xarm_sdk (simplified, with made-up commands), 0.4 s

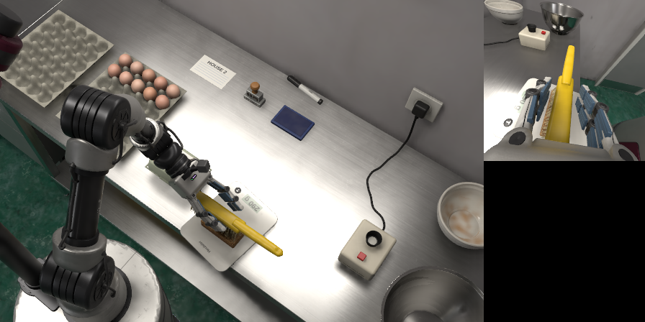R 372 -113 113, -1 -83 -55, -100 1 0, 58. Camera -43 -483 1391, 38 29 -87, 60 -80 0
arm.set_servo_cartesian([371.9, -112.7, 113.4, -179.8, -56.4, -90.6])
arm.set_gripper_position(409)

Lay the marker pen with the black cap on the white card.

arm.set_servo_cartesian([377.2, -112.3, 141.8, -171.9, -54.2, -97.1])
